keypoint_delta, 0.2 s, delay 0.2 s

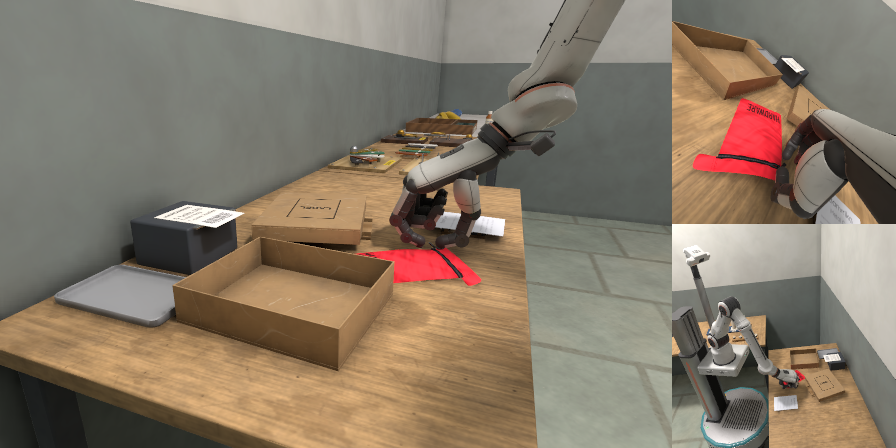R 163 278 685, -5 100 2, -98 -6 17, 4, tips 24 48 155, 26 85 157, 8 62 105, -14 57 94, -30 55 84. Base. Camera 283, 0 33 95, 100 -1 0

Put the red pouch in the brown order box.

R500501501496499501505500499t500506500i500492500m500500500r500500500l501500500 B500500500
